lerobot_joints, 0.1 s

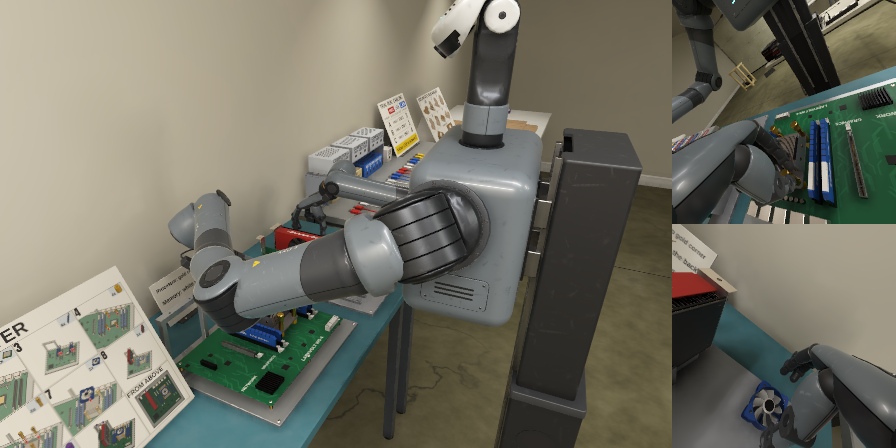R joints 7 43 -3 95 37 -61 11, 584 -442 55, 0 1 -100, 100 -5 0, 76, tips 17 0 123, 28 93 125, 6 93 125, -13 41 67. L joints 59 24 -55 72 98 -96 -94, 519 7 80, 0 0 -100, 86 51 0, 5, tips 17 -35 123, 24 -56 125, 6 -57 124, -13 -42 56. Torso joints 711. Base. Camera -33 741 702, 37 -83 -43, -91 -41 0
{"right_j1.pos": 6.7, "right_j2.pos": 42.6, "right_j3.pos": -2.9, "right_j4.pos": 94.6, "right_j5.pos": 36.7, "right_j6.pos": -61.5, "right_j7.pos": 11.4, "right_grip.pos": 79, "right_thumb_x.pos": 16.7, "right_thumb_y.pos": 0.5, "right_thumb_z.pos": 123.4, "right_index_x.pos": 27.8, "right_index_y.pos": 92.6, "right_index_z.pos": 124.9, "right_middle_x.pos": 5.6, "right_middle_y.pos": 92.8, "right_middle_z.pos": 124.5, "right_ring_x.pos": -13.1, "right_ring_y.pos": 40.6, "right_ring_z.pos": 67.0, "left_j1.pos": 59.2, "left_j2.pos": 23.9, "left_j3.pos": -54.7, "left_j4.pos": 72.4, "left_j5.pos": 97.8, "left_j6.pos": -96.3, "left_j7.pos": -94.5, "left_grip.pos": 5, "left_thumb_x.pos": 17.3, "left_thumb_y.pos": -35.4, "left_thumb_z.pos": 123.0, "left_index_x.pos": 24.3, "left_index_y.pos": -56.2, "left_index_z.pos": 125.0, "left_middle_x.pos": 5.6, "left_middle_y.pos": -57.4, "left_middle_z.pos": 124.3, "left_ring_x.pos": -13.5, "left_ring_y.pos": -42.1, "left_ring_z.pos": 56.3, "t1.pos": 711.1, "forward.pos": 0.0, "left.pos": 0.0, "turn_left.pos": 0.0}

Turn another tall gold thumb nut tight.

{"right_j1.pos": 6.8, "right_j2.pos": 42.6, "right_j3.pos": -2.8, "right_j4.pos": 94.6, "right_j5.pos": 36.8, "right_j6.pos": -61.6, "right_j7.pos": 11.4, "right_grip.pos": 79, "right_thumb_x.pos": 16.3, "right_thumb_y.pos": 0.5, "right_thumb_z.pos": 124.0, "right_index_x.pos": 27.7, "right_index_y.pos": 92.8, "right_index_z.pos": 124.9, "right_middle_x.pos": 5.6, "right_middle_y.pos": 93.0, "right_middle_z.pos": 124.5, "right_ring_x.pos": -13.2, "right_ring_y.pos": 40.6, "right_ring_z.pos": 67.0, "left_j1.pos": 67.9, "left_j2.pos": 16.9, "left_j3.pos": -63.6, "left_j4.pos": 61.5, "left_j5.pos": 99.1, "left_j6.pos": -106.6, "left_j7.pos": -119.1, "left_grip.pos": 0, "left_thumb_x.pos": 18.2, "left_thumb_y.pos": -49.1, "left_thumb_z.pos": 118.4, "left_index_x.pos": 23.3, "left_index_y.pos": -47.3, "left_index_z.pos": 121.8, "left_middle_x.pos": 5.6, "left_middle_y.pos": -50.1, "left_middle_z.pos": 121.1, "left_ring_x.pos": -13.4, "left_ring_y.pos": -42.1, "left_ring_z.pos": 56.2, "t1.pos": 710.2, "forward.pos": 0.0, "left.pos": 0.0, "turn_left.pos": 0.0}
